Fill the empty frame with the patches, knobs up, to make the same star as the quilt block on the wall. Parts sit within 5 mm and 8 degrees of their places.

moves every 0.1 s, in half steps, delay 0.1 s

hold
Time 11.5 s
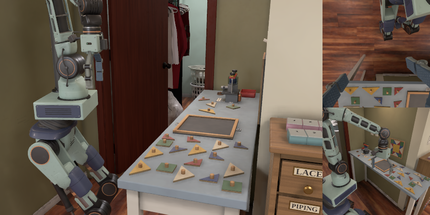C516 R438561540499600500504500600138e386463605

hold
Re490502492
Re483504488
hold
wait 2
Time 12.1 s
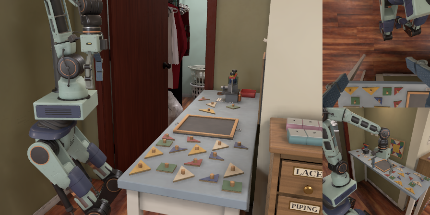C516 R438561540499600500504500600138e384464603

B502500498
B511498491
B525495480
B539491469
B549488461
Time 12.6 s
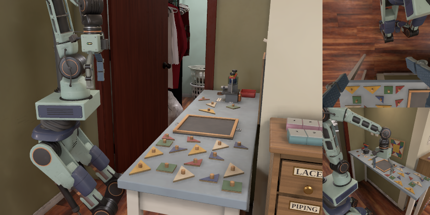C516 R441560538500600500507500600138e389464602

B556486455
B558486453
B557487454
B552488458
B542490465
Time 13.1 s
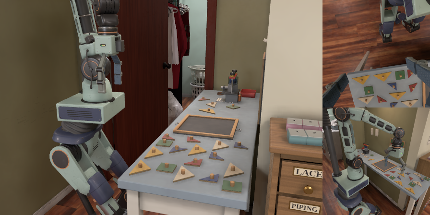C516 R457561521500600500523500597138e416464593

B530493475
B516496486
hold
hold
hold
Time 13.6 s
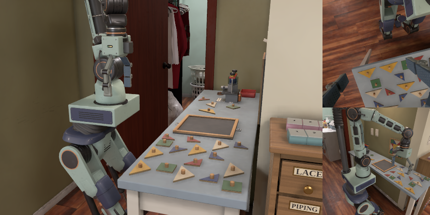C516 R464561511499600501531500595138e429464587

hold
hold
hold
R502500501
R512502502
R531508508498500499500
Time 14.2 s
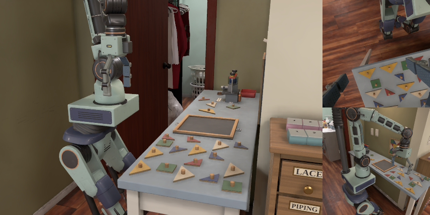C516 R464561512500600500531500595138e428464587

R552516515496500501500e523496501
R568522522e533496502
R580530531498498499500e538496500
R587538541498498499500e538496500
R587542550e537496497
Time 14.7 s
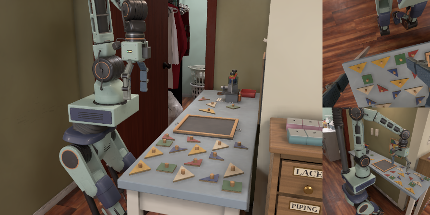C516 R480567518499600498530502595138e435463587

R581546556501500498500e535498497
R571546559503500497500e533500496
R557544557503502497500e528500497
R545536549503502497500
R531526535
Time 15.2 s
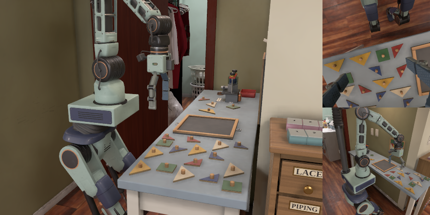C516 R499579533499600499531502595138e445462586

R516514522503500499500
R506506508503500499500
R502500501
hold
hold
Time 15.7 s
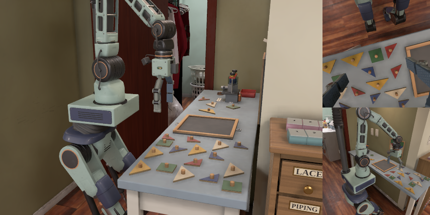C516 R502581537500600500531500595138e447462585

R500508500500500500460
R500518500500500500460
R498532499500500500460
R499542497500500500460
R499550497500500500460
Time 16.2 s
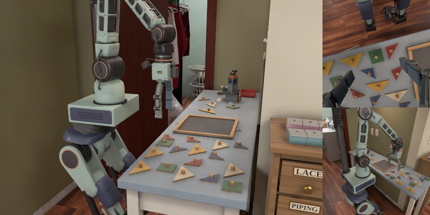C516 R502586537500600500531500595108e449463584

R501554498500500500460
R500550500500500500460
R500542500501500498460
R500528500499500497470
R499518497
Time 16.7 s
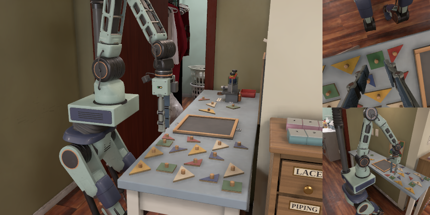C516 R502599537500600501531499595035e459464578

R500508500500500500500
R500502500
hold
hold
R502516501
R504532501
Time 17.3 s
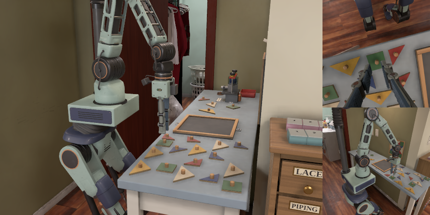C516 R502601537500600500531500595027e460465577

R504540501
R502536501
R500530500
R500520500
R500510500
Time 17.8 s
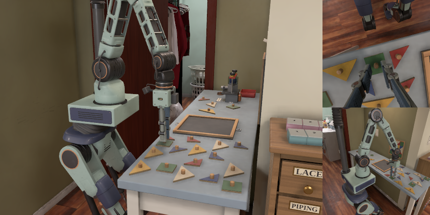C516 R502610537500600501531499595027e468467573

hold
hold
R498500499500500500473
hold
R500500500
hold
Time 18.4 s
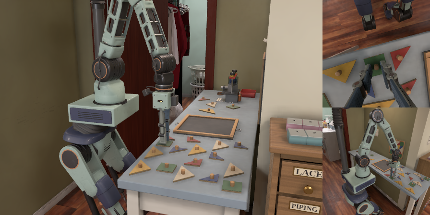C516 R502611537500600501531499595019e469468572

hold
hold
R500498500
R500486500
R502472501
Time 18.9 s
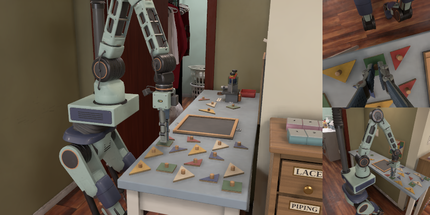C516 R502610537500600501531499595012e469468572

R507464511
R513462523
R526466542
R538474559
R546488570500502500500
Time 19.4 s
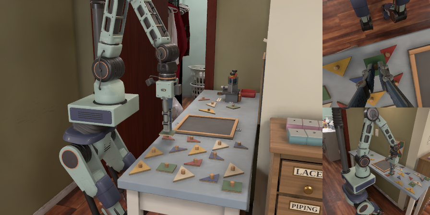C516 R506601543500600500531500595012e462465578

R550498579
R552500585
R551500582
R548502573
R541506562
